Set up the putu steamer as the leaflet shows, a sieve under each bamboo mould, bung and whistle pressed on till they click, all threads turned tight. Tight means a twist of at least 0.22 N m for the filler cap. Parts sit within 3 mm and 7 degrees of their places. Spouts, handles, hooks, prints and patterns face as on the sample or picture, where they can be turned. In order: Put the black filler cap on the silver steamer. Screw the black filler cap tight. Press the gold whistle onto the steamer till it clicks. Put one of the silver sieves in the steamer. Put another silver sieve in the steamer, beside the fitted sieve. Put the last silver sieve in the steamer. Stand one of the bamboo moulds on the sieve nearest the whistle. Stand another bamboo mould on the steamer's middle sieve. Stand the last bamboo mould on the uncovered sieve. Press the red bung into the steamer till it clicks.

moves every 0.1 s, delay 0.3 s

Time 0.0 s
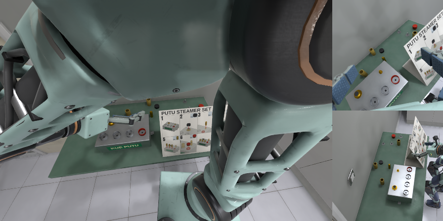C550 R461576319535557574589502455138e517501272

hold
B500499505
B499498517
B498497532
B497495547
B496493559
B496492567
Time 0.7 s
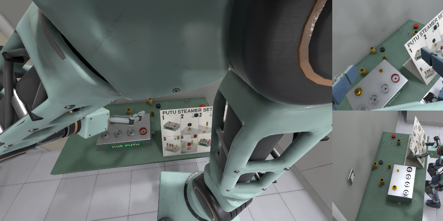C550 R461576319535557574589502455138e517501272

B496492569
B496492567
B496493563
B497494553
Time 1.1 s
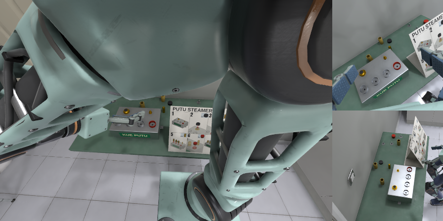C550 R461576319535557574589503455138e517501272

B497495540
B498497526
hold
hold
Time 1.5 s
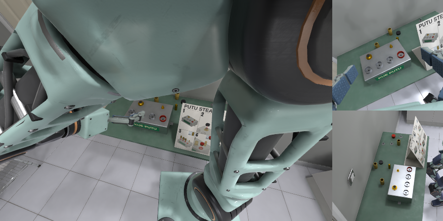C550 R461576319535557574589502455138e517501272

hold
hold
hold
hold
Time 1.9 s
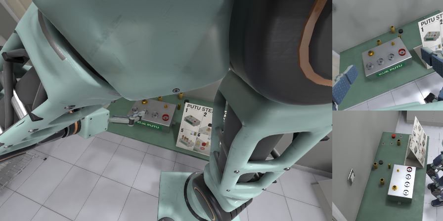C550 R461576319535557574589502455138e517501271

R508508510498503501497
R517516521495507503491
R525522529493509504500
R528526532492510504492
R528527534492511505500
